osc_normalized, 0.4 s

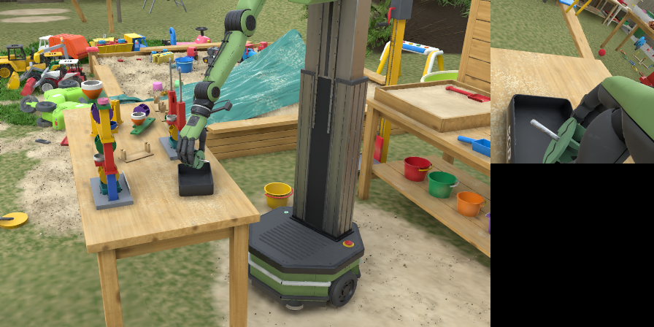R 614 20 88, 2 3 -100, 94 33 3, 38, tips 16 18 124, 20 72 125, 4 69 124, -12 79 122. Base. Camera 1552 1247 776, -62 -66 -42, -73 68 1

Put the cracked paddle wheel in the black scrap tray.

[0.001, -0.001, -0.234, 0.000, 0.000, 0.000, 0.52, 0.000, 0.000, 0.000, 0.000, 0.000, 0.000, 0.000, 0.000, 0.000, 0.000, 0.000, 0.000, 0.000, 0.000, 0.000]
